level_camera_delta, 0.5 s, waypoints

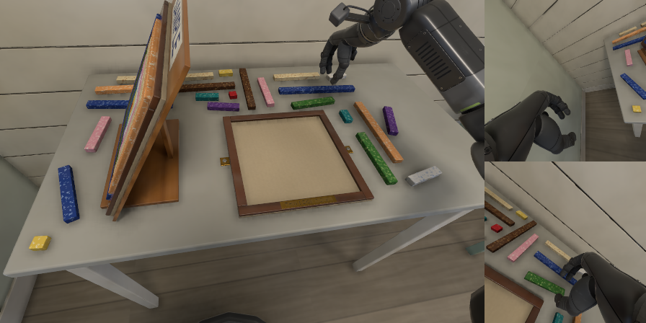R 246 316 550, 0 100 0, -17 0 99, 33, tips 15 23 124, 23 71 126, 6 71 125, -10 40 66, -21 39 60. L -457 196 20, 0 100 0, 65 0 -76, 34, tips 15 -22 124, 24 -71 125, 6 -71 125, -10 -40 66, -22 -39 60. Base. Head -16 41. Camera 1232, 4 78 62, 100 -5 0

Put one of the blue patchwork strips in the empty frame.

R521545589499504499501t500500500i500500499m500500500r500500500l500500500 L500500500500500500501t500500501i500500500m501500500r500500500l500500499
